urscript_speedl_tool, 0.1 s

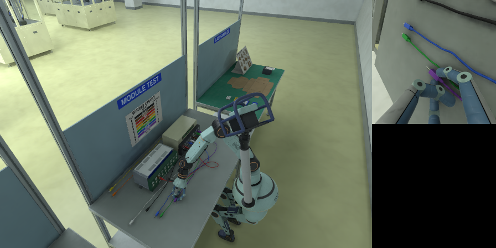R -89 1332 892, -29 80 -53, 39 60 70, 24, tips 0 28 102, 14 6 145, -15 9 146. Base. Camera 1350, -1 61 79, 100 1 0

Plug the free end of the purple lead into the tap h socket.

speedl(in_tool([0.000, -0.006, -0.008, 0.00, 0.00, 0.00]), a=5)
rq_move(200)
set_thumb([0.000, 0.000, 0.000])
set_index([0.000, 0.000, 0.000])
set_middle([0.000, 0.000, 0.000])
set_base([0.000, 0.000, 0.00])
